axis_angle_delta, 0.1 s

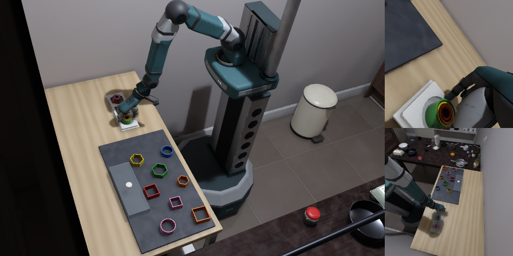R 559 -25 833, 1 -12 -99, 100 9 0, 40, tips 15 9 125, 15 84 126, 7 43 72. Base. Camera 1026 1269 2287, -37 -57 -73, -89 43 12

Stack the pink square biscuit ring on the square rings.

position: 0.0 0.3 1.7; rotation: -0.32 -0.04 0.95 0.8; thumb: 0.0 0.0 0.0; index: 0.0 0.0 0.0; middle: -0.1 0.0 0.1
base: 0.0 0.0 0.0
